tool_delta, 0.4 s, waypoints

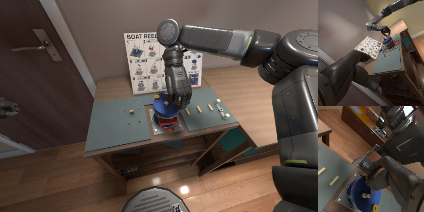R 86 316 290, 1 100 0, 30 0 -95, 13, tips 15 30 124, 24 58 125, 6 58 125, -10 41 61, -21 40 55. L -405 273 146, 40 87 31, -68 50 -53, 96, tips 15 12 123, 21 -106 124, 4 -106 125, -13 -107 122, -28 -104 102. Base. Head -13 40. Camera 460, 3 76 65, 100 -4 0

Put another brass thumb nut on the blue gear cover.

R500502510500500500487t501504499i499497499m500499500r500500500l500500499 L500500500500500500500 E499500
